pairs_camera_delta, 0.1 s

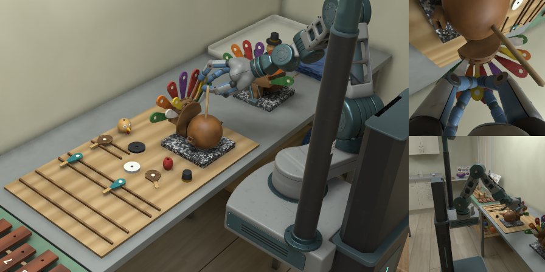R 10 -157 1885, -87 27 42, -46 -74 -49, 21, tips 0 -10 157, 12 0 157, 0 30 157, -29 0 157. Base. Camera 1114, 6 -83 -56

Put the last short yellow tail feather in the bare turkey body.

position x=-2 y=+3 z=+1 grip=-15 thumb thumb_x=+0 thumb_y=+1 thumb_z=-1 index index_x=-3 index_y=+0 index_z=-2 middle middle_x=+0 middle_y=-3 middle_z=-1 ring ring_x=+3 ring_y=+0 ring_z=-1
